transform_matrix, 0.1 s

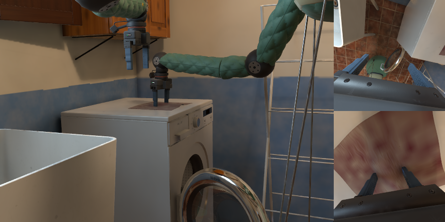R 839 -545 864, 5 -2 -100, -31 -95 0, 69. L 713 -94 1061, 0 0 -100, 0 -100 0, 110. Camera 81 1062 1091, 41 -90 -15, -91 -41 -3
right matrix: 0.951 -0.306 0.050 0.839 -0.306 -0.952 -0.015 -0.545 0.052 0.000 -0.999 0.864; gripper: 0.069
left matrix: 1.000 0.000 -0.002 0.713 0.000 -1.000 0.002 -0.094 -0.002 -0.002 -1.000 1.061; gripper: 0.110

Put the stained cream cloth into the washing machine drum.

right matrix: 0.951 -0.306 0.049 0.837 -0.306 -0.952 -0.014 -0.544 0.051 -0.002 -0.999 0.860; gripper: 0.063
left matrix: 1.000 0.000 -0.001 0.713 0.000 -1.000 0.001 -0.094 -0.001 -0.001 -1.000 1.062
